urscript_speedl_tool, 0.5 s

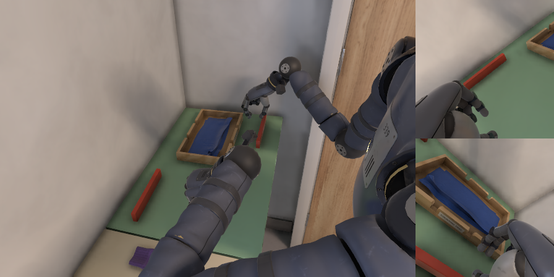R 144 603 956, 0 100 6, -96 -1 28, 28, tips 15 26 123, 24 69 125, 6 69 125, -10 40 66, -21 39 59. L -36 567 516, 5 99 15, 90 2 -43, 13, tips 15 -27 125, 15 -67 125, 6 -43 74, -10 -40 66, -22 -39 59. Base. Camera 1444, -4 59 81, 100 6 0

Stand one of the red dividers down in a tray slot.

speedl(in_tool([0.009, -0.039, 0.000, 0.01, 0.10, 0.00]), a=5) # right
rq_move(176) # right
set_thumb([-0.001, -0.026, 0.007]) # right
set_index([0.003, 0.011, 0.003]) # right
set_middle([0.000, 0.011, 0.003]) # right
set_ring([0.000, 0.000, 0.004]) # right
set_little([0.000, 0.000, 0.004]) # right
speedl(in_tool([-0.085, 0.041, -0.022, -0.02, -0.12, 0.02]), a=5) # left
rq_move(220) # left
set_thumb([0.000, 0.000, 0.000]) # left
set_index([0.000, 0.000, 0.000]) # left
set_middle([0.000, 0.000, 0.000]) # left
set_ring([0.000, 0.000, 0.000]) # left
set_little([0.000, 0.000, 0.000]) # left
set_base([0.000, 0.000, 0.000])
